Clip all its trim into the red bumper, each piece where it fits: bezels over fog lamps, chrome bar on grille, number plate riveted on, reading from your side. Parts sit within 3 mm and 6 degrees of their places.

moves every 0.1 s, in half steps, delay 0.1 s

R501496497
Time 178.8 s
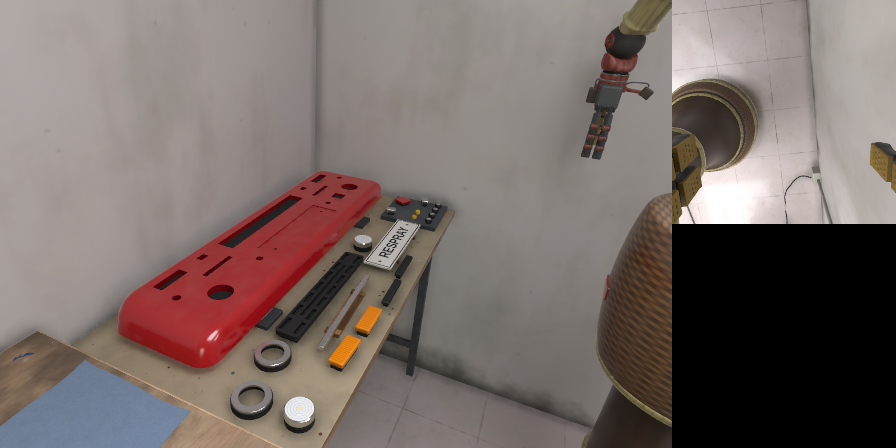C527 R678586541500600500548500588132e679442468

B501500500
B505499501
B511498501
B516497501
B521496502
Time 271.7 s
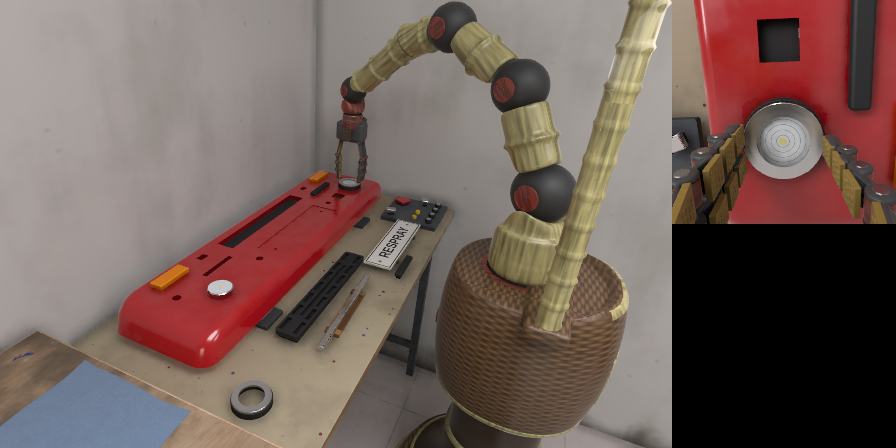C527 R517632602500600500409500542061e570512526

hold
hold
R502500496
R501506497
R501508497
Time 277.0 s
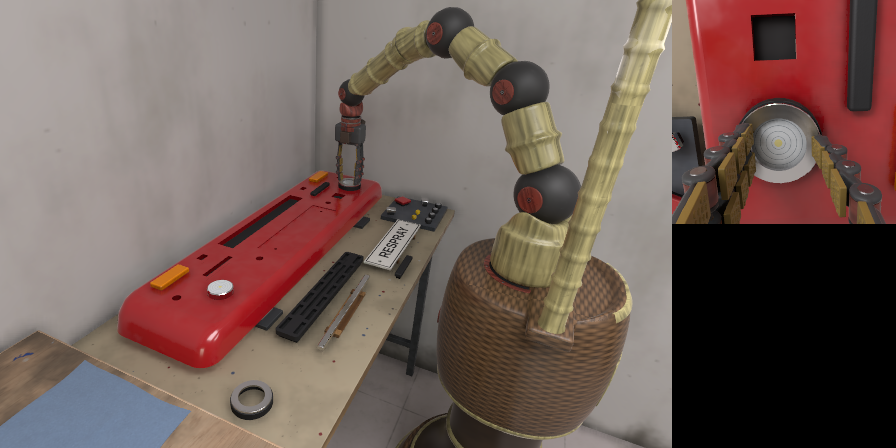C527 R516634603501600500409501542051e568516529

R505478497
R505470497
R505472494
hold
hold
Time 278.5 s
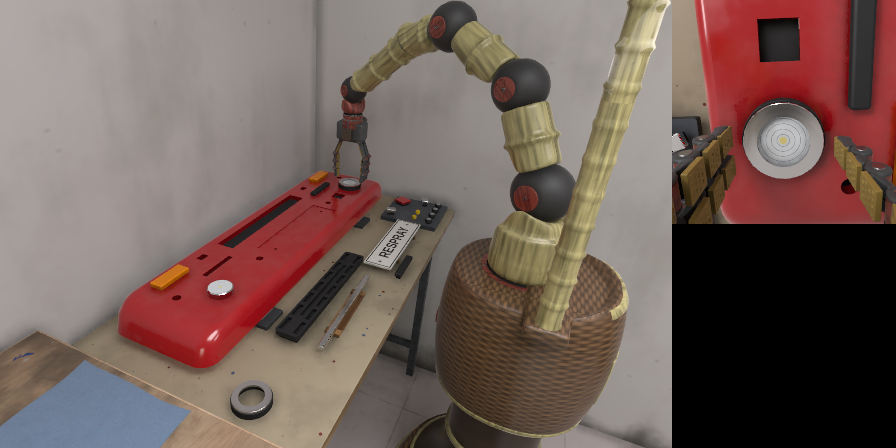C527 R517631602500600500409500542092e570512526

hold
hold
R501506497
R501514497
R502520499
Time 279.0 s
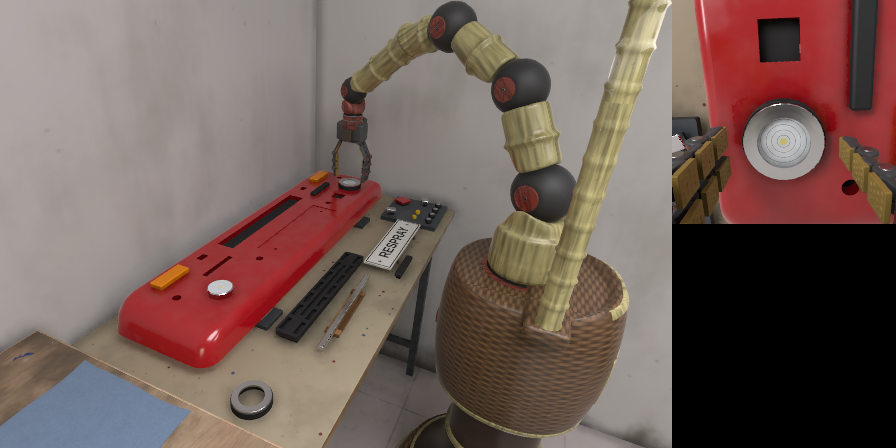C527 R517633602500600500409500542092e570513526

R500520500
R502518499
R501512497
R502504496
hold
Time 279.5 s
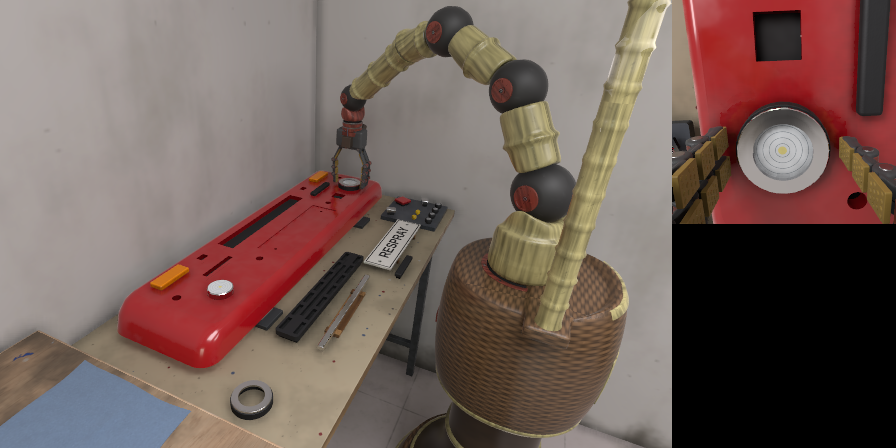C527 R517638602500600500409500542092e569515528

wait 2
R501496497500500500460
R501496497500500500460
R501496497500500500460
hold
R502496499501500502460
R502496499501500502460
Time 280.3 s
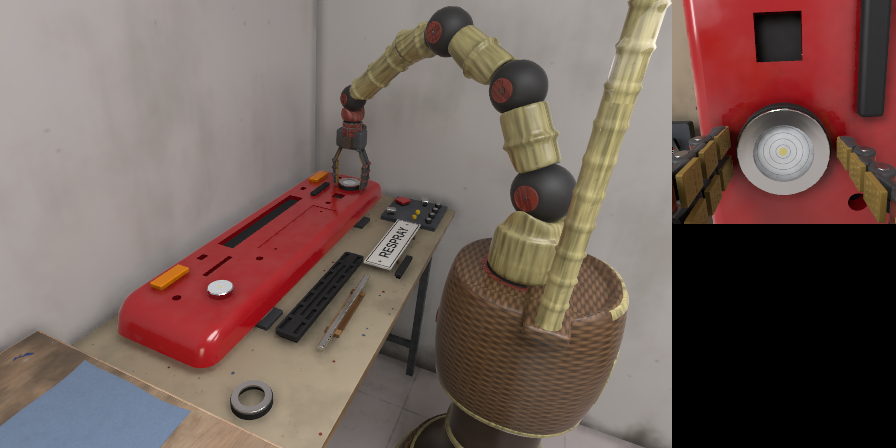C527 R517638602500600500409500542085e569515528

R501496497500500500460
R501496497500500500490
R501496497500500500490
R501496497500500500490
hold
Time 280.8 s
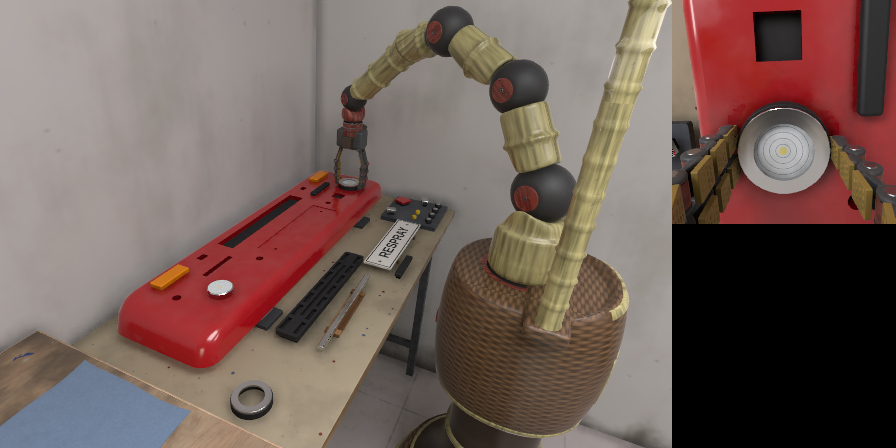C527 R517638602500600500409500542076e569515528

hold
R501486497
R501466497
R493452483
R482448456
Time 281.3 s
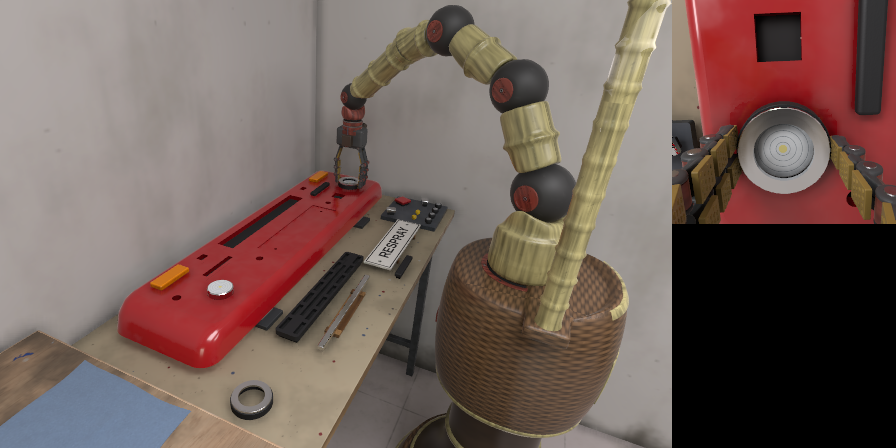C527 R517634602500600500409500542075e570512526

R469460429
R458478410
R456494399
R455498398
R455496398
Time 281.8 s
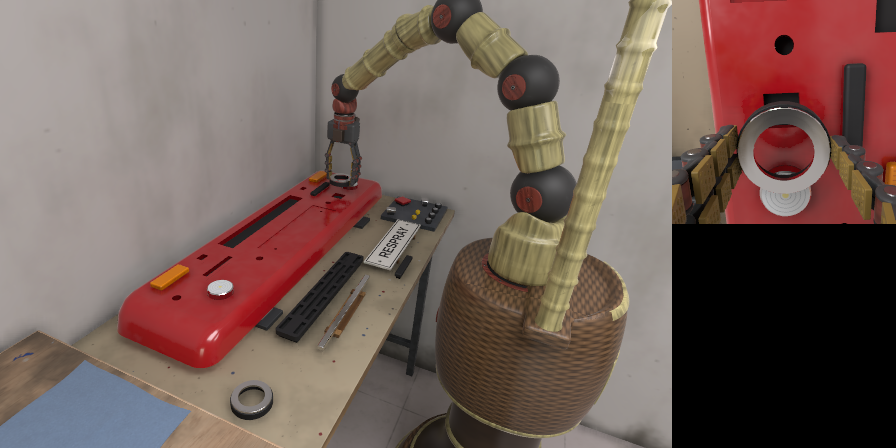C527 R509628584500600501409500542075e568506515

R455496398
R455496398
R453496399
R453496399
R456498399
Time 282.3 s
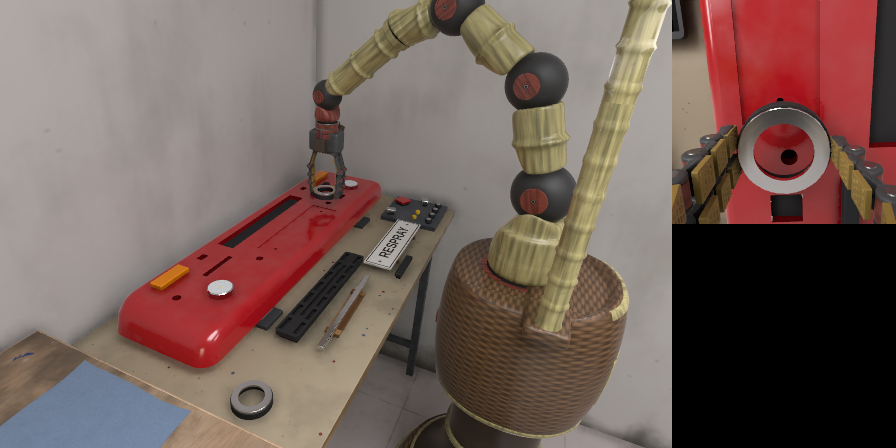C527 R496628557500600501409500542075e565501502

R456496399
R456496399
R454496401
R454496401
R454498401
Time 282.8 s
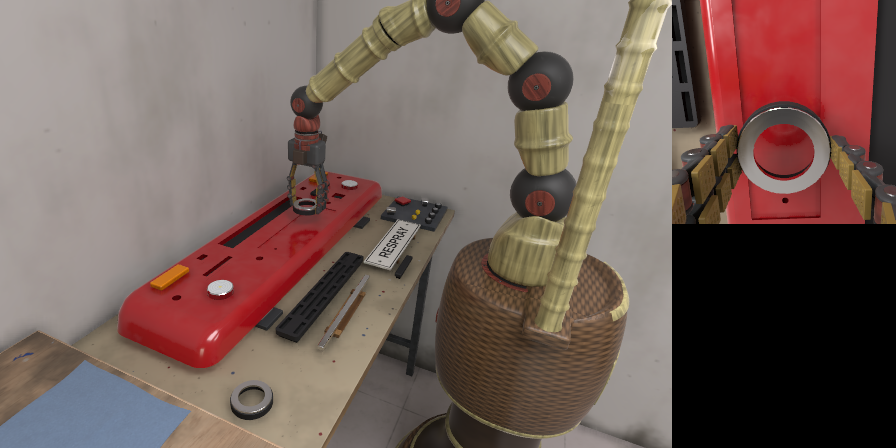C527 R483628530500600501409500542075e561500490

R454496401
R455496402
R455496402
R455498402
R455498402
